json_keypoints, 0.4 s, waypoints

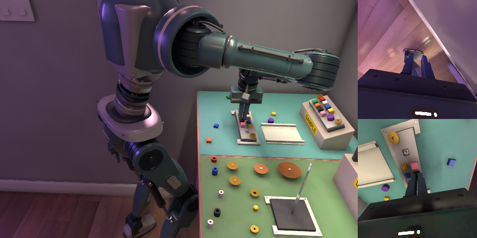R 334 -178 851, 1 -1 -100, -82 58 -1, 5. L -7 319 404, -2 -1 -100, 100 1 -2, 21. Base. Camera -356 -784 1454, 45 69 -57, 84 -54 1
{"right": {"points": [332.7, -177.6, 971.3, 343.8, -185.4, 851.4, 323.7, -171.2, 851.2]}, "left": {"points": [-4.6, 321.2, 523.5, 13.1, 319.6, 403.1, -27.5, 319.3, 404.0]}, "base": [0.0, 0.0, 0.000]}

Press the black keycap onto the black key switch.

{"right": {"points": [333.2, -177.8, 972.3, 344.1, -185.8, 852.3, 321.9, -170.0, 852.3]}, "left": {"points": [-4.1, 321.2, 523.5, 13.2, 319.7, 403.1, -27.4, 319.4, 404.1]}, "base": [0.2, 0.0, 0.000]}
